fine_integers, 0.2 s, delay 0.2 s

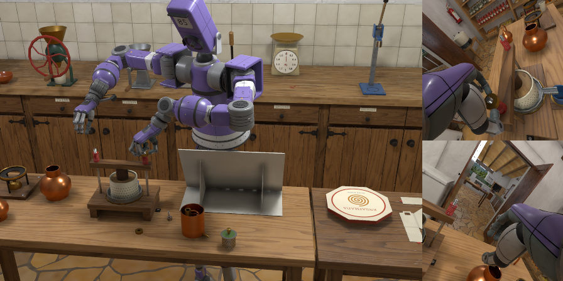R 449 -330 1101, 43 15 -89, 86 24 46, 32, tips 15 23 125, 24 70 126, 6 70 125, -10 40 66. L 437 6 1073, 2 1 -100, -85 53 -1, 19, tips 17 -23 107, 18 -69 108, 6 -45 63, -10 -43 56. Base. Camera 1653 1230 1959, -72 -54 -43, -59 81 -2
44928,-33007,110113,16964,22580,5673,3221,1532,2318,12450,2370,7038,12554,610,7041,12536,-1026,4049,6599,43697,638,107313,-15222,27292,-43,1922,1669,-2281,10703,1774,-6859,10846,621,-4547,6267,-1007,-4320,5577,0,0,0

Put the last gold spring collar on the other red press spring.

44951,-33002,110133,16964,22581,5674,3249,1547,2388,12452,2362,7084,12553,607,7068,12534,-1029,4062,6548,43693,640,107570,-15219,27291,-43,2635,1654,-1884,10605,1680,-7470,10792,621,-4453,7184,-1001,-4043,6504,-9,6,1
